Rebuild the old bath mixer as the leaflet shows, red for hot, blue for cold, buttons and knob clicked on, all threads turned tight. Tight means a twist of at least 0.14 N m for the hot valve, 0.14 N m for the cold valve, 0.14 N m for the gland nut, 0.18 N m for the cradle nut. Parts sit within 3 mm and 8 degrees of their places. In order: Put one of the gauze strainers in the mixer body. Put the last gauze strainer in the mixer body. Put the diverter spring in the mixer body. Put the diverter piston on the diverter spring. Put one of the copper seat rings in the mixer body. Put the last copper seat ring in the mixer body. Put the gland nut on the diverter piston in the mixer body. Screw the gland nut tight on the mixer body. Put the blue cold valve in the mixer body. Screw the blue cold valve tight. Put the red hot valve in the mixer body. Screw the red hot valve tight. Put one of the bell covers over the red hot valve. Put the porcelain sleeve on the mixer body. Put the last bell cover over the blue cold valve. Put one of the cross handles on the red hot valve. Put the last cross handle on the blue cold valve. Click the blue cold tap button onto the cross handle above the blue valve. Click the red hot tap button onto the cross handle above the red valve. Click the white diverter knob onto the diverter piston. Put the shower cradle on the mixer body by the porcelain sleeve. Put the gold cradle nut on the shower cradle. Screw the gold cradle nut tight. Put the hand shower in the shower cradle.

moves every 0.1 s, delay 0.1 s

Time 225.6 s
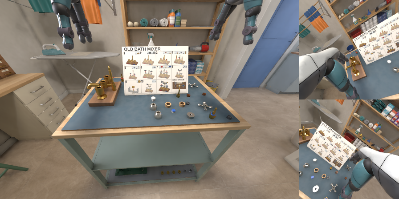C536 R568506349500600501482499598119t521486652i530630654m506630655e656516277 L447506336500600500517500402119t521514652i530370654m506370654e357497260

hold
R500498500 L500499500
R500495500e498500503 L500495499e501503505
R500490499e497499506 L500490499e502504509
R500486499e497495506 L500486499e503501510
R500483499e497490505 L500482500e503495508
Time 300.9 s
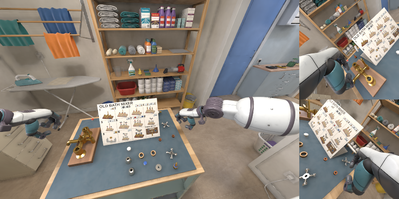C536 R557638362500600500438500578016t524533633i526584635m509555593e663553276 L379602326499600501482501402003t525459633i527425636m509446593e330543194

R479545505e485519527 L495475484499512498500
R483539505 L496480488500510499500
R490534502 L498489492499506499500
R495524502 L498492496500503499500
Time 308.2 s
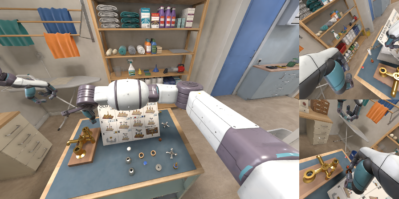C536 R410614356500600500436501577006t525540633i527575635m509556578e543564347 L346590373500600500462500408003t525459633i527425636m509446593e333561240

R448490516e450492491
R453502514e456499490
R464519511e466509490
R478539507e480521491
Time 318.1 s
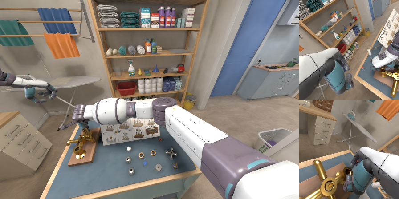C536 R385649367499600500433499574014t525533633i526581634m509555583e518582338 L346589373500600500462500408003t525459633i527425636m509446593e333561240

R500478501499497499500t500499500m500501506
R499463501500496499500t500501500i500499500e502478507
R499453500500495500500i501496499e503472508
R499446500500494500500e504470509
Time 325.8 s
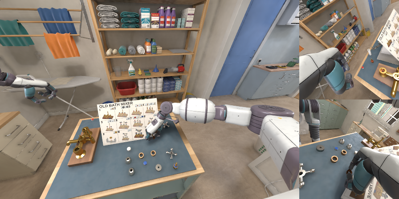C536 R505659353501600500411501454005t524539633i527575635m509555582e624579319 L346589372500600500462500408003t525459633i527425636m509446593e333561240

R443488488500499501500m500501498e462503524
R443489486e460504523
R443488486500499501500e458503522
R443489486e456503520
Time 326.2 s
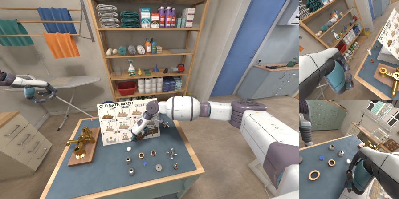C536 R481654348501600500412500453006t524539634i527574636m509556579e609580329 L346589372500600500462500408003t525459633i527425636m509446593e333561240

R443489487500499500500e454502519
R443489488e452501517
R443490487e451501516
R443489487e451500514
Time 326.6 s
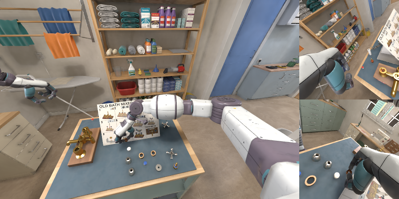C536 R458650343501600499412501452006t524539634i527574636m509556579e590581337 L346589372500600500462500408003t525459633i527425636m509446593e333561240

R443489487500499501500e449499512
R443488487e448498509
R443489487e447498507
R443491486e447498504
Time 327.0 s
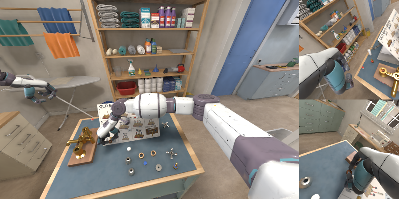C536 R435645338501600499413500451006t524539634i527574636m509556579e569580343 L346589372500600500462500408003t525459633i527425636m509446593e333561240

R443491487501499501500e446497502
R443489487e446496500
R443491487e445497497
R445493487e447498494
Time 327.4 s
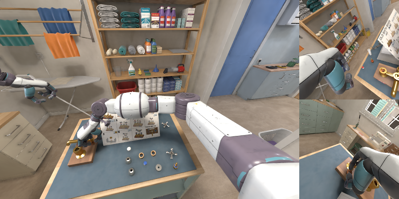C536 R412641332501600499414501450006t524539634i527574636m509556579e546579344 L346589372500600500462500408003t525459633i527425636m509446593e333561240

R449495489e450498492
R458501490500499501500e459501491
R472510493
R485513497
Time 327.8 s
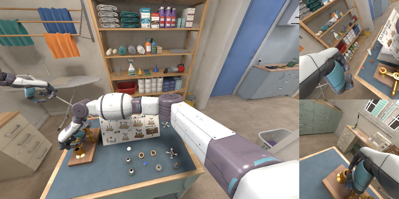C536 R392641328501600499414500449006t524539634i527574636m509556579e526578341 L346589372500600500462500408003t525459633i527425636m509446593e334561240

R495512499
R499507500
hold
R500501500
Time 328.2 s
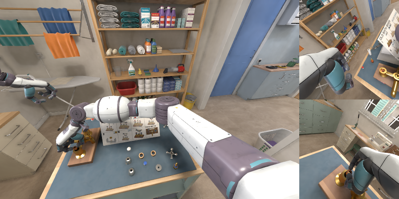C536 R389645328500600499414500449006t524539634i527574636m509556579e521581339 L346589372500600500462500408003t525459633i527425636m509446593e333561240

hold
hold
R500504502
R501508502
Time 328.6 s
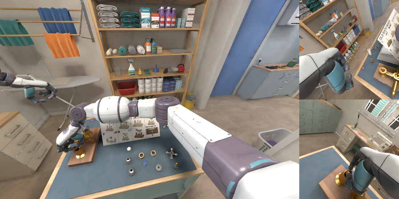C536 R389645328500600499414500449006t524539634i527574636m509556579e522581339 L346589372500600500462500408003t525459633i527425636m509446593e333561240

R501509501
R500506500
R499504501501500500500
R500504500
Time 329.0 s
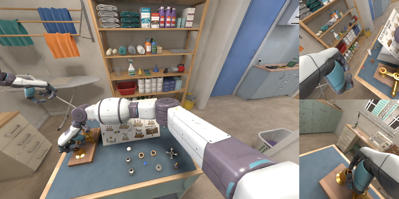C536 R389648328500600499414500449006t524539634i527574636m509556579e522583338 L346589372500600500462500408003t525459633i527425636m509446593e333561240

R500504500
R500504500
hold
hold
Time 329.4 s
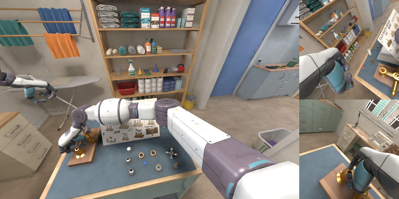C536 R389649328500600500414500449006t525539634i527574636m509556579e521584338 L346589372500600500462500408003t525459633i527425636m509446593e333561240

hold
R500500500
R500499500
R501499499
R501500499
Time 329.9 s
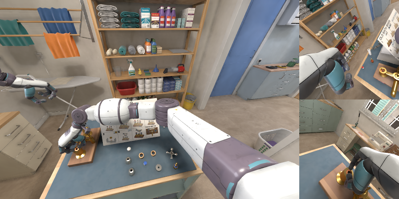C536 R390649328500600500414500449006t525539634i527574636m509556579e522584338 L346589372500600500462500408003t525459633i527425636m509446593e333561240

R501501499
R500503500
hold
hold
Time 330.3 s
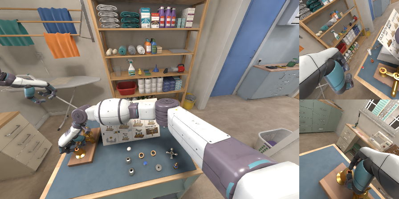C536 R390649328500600500414500449006t524539634i527574635m509556579e522584338 L346589372500600500462500408003t525459633i527425636m509446593e333561240

R501502499
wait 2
R501500500
R500498500t502507497i500495498m500500499
R500499500
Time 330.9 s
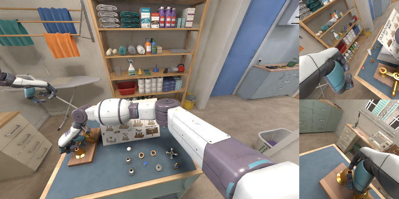C536 R390649328500600500414500449006t524539634i527574636m509556579e522584338 L346589372500600500462500408003t525459633i527425636m509446593e333561240

hold
R500502500
R500503500
hold
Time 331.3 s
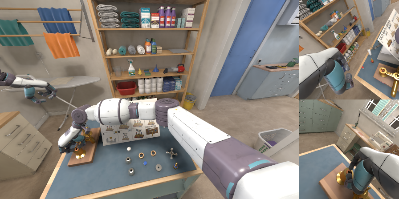C536 R390649328500600500414500449006t525539634i527574636m509556578e522584338 L346589372500600500462500408003t525459633i527425636m509446593e333561240

R500502500
hold
hold
R500500500
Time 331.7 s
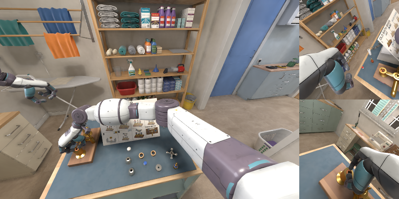C536 R390649328500600500414500449006t525539634i527574635m509556578e521584338 L346589372500600500462500408003t525459633i527425636m509446593e333561240

hold
hold
hold
R500501500500499500500t500504499i500497499
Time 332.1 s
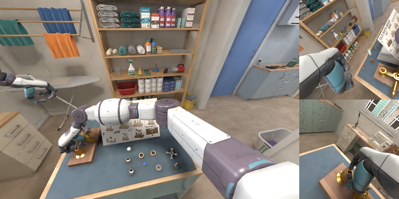C536 R390649328500600500414500449006t525539634i527574636m509556578e522584338 L346589372500600500462500408003t525459633i527425636m509446593e333561240

R500502500t500501500i500499500
R500502500500498500500t500499500i500501500
hold
Rt500498500i500502500
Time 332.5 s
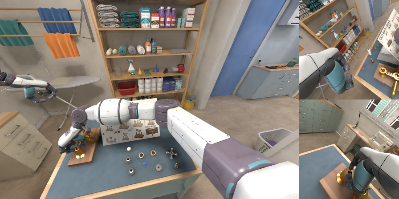C536 R390649328500600500415500448006t525539634i527574635m509556578e521584338 L346589372500600500462500408003t525459633i527425636m509446593e333561240

hold
Rt500494500i499506500
Rt500492500i499510500m500499506
Rt499492500i498510501m500499507
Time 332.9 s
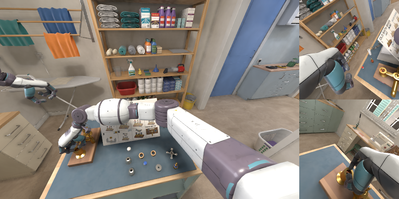C536 R390649328500600500415500447008t525537633i527576635m509556578e521584338 L346589372500600500462500408003t525459633i527425636m509446593e333561240

R500499500i499507501m500500507 L502501499t500502500i500498500
R502491501t499500500i499502501m499499510 L510504497500501500500t499505500i499495500
R507481502t500502499i501498499 L520508493500502500500t500509500i499491500
R521475504500501500500t500505499i501495499m500499502 L531512489500503500500t500511500i499490500
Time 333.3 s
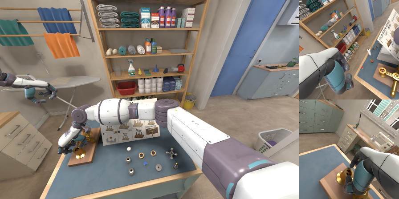C536 R390649328500600500415500447020t524530633i525586635m509555586e522584338 L346589372500600500462500408004t525460633i527424636m509446593e333561239

R536476505500503500500t500501500i500498500m500500502e538485513 L540515486500503500500t500511500i499489500
R548479507499504500500m500500501e550486514 L547518484500504500500
R553480508499504500500t500502500i500499500m500501500e555487512 L551519483500505500500
R555483508499504500500t500501500i500499500m500500501e557491509 L551522483500505499500
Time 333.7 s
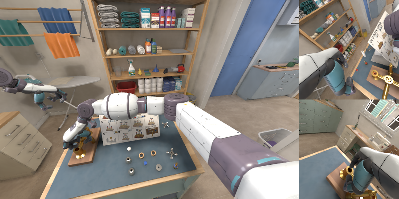C536 R402639330500600501413500450015t524533633i526582635m508554592e535578343 L362596367500600500457500410024t524473633i525411636m509446593e332562235

R555483508499504499500i500498499m500501500e557491506 L550521483500505499500
R555483509499504499500i500501500m500500501e556490502 L549520482500504499500
R555484509499504499500i500501500e556489499 L550519482500504499500
R555485508499504499500e556489496 L551520482499505499500
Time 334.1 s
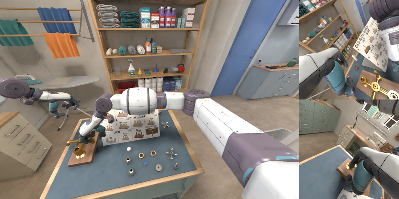C536 R425631333500600500411500455013t524534633i526581635m508555592e559574345 L383604359500600501452500413026t524474633i525409636m509446593e332564231

R556486508499504499500e556490494 L552521482499505499500
R556485508499504499500e556490491 L551521483500505500500
R556485509499504499500e555490488 L550520483500505500500
R555485509499504499500e554489485 L550520483500505500500
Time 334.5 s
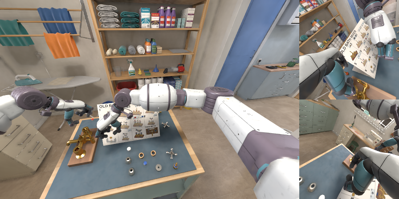C536 R447625336500600500408500461014t524534633i526582635m508554593e582570343 L403612352500600500446500416026t524474633i525409636m509446593e333567232

R555486509499504499500e554489482 L551521482500504499500
R555486508499504499500e553489480 L551521482500504499500
R556485509500504499500e552489477 L551520482500505499500
R556486509500504499500e551489475 L550520483499505500500
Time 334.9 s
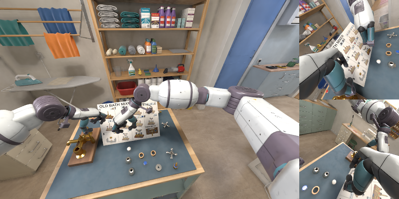C536 R469619339500600500406500466014t524534633i526582635m508554593e604566336 L424621345500600500441500419026t524474633i525409636m509446593e335573237

R556485509499504500500e549489472 L550519483500505500500
R555486508499505499500e547489470 L551520483500505500500
R556485509499505499500e545488468 L551520482500504500500
R555485509500504499500e542488466 L551521482500504500500
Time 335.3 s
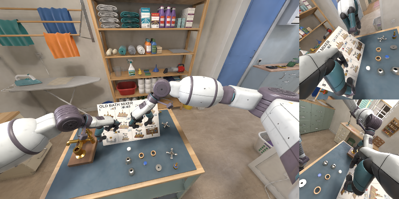C536 R492613342500600500404500472014t524534633i526582635m508554593e625561324 L444629337500600500436500424026t524474633i525409636m509446593e339581244

R556485509499504499500e540489465 L550521482500505499500
R555485509499504499500e538488464 L550519483500505500500
R555486509499504499500e536489463 L551521482500504500500
R555485509500504500500e533489462 L551520483500504500500
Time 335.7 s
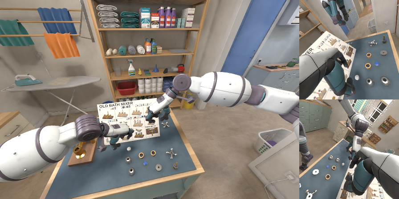C536 R512608345500600500403500477014t524534633i526582635m508554593e641557309 L462636331500600500431500427026t524474633i525409636m509446593e347593254

R556485509500504499500e531489461 L550520483500505500500
R556486508499505499500e527490462 L550521482500505500500
R555484509499505499500e524490463 L550520482501505500500
R555486509500504499500e521491465 L550522482500504500500
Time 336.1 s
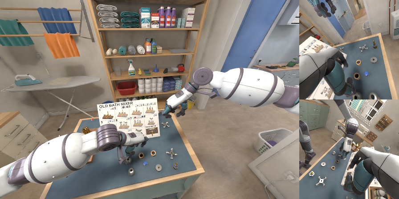C536 R537601348500600500401500484014t524534633i526582635m508554593e654552293 L485646323500600500426500432026t524474633i525409636m509446593e359605264

R555486509500504499500e519491466 L549523483500504499500
R555485508500504499500 L545523485500504499500
R554484508500504499500 L538522487501504500500
R550486508499504499500 L526521490
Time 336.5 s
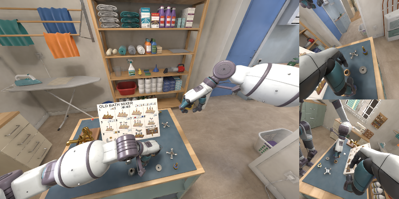C536 R560595351500600500401500490014t524534633i526582635m508554593e662548278 L505655316500600500423500437026t524474633i525409636m509446593e374618270

R545489507499504499500 L515521494500501500500e511511498
R535491506 L505516498
R526493505500502499500 L501509500
R516497503
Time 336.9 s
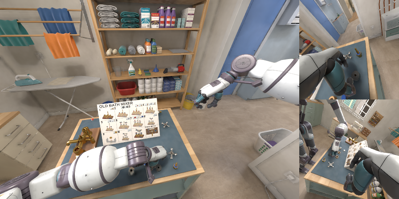C536 R578590354500600500400500495014t524534633i526582635m508554593e666546268 L512663314500600500421500438026t524474633i525409636m509446593e380623271

R509498502
R504499501 L500500500
hold
hold
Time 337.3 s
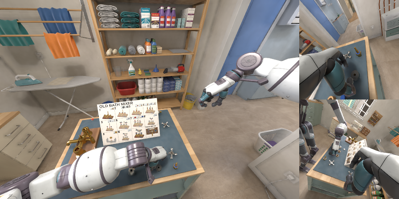C536 R583589355500600500400500496014t524534633i526582635m508554593e667546266 L512664313500600500421500438026t524474633i525409636m509446593e380624271

hold
L502507495
L503515492
L503520492
L501519497
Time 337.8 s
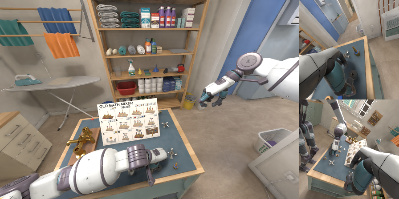C536 R583589355501600500400501496014t524534633i526582635m508554593e667546267 L513666312500600500421500439026t524474633i525409636m509446593e381625269

L501515499
L500510500
L500504500
R500500500
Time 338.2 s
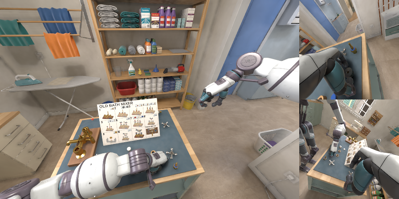C536 R583589355501600500400501496014t524534633i526582635m508554593e667546267 L513673311500600500421500438026t524474633i525410635m509446593e381628266

hold
hold
L500500499t500496500i500503500
L500499499t500493500i500507501
L500498500t500490500i501510500
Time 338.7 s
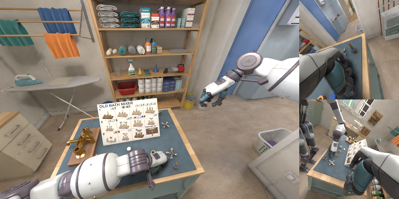C536 R583589355501600500400501496014t524534633i526582635m508554593e667546267 L513673311500600500421500438024t524472633i525411635m509446593e381628266

Lt500497500i501511500
Lt500503499i500500499
L500500500t500500498i500502498m500500498
Lt501495497i501502497m500501496
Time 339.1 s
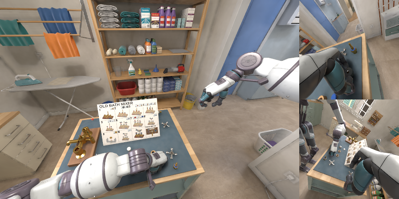C536 R583589355501600500400501496014t524534633i526582635m508554593e667546267 L513672311500600500421500438018t524470634i526418636m509446593e381627266

Li501504498
Lt501493498i501506498m500500496
L500497500t500494499i501507498m500500496
L500493500m500500496
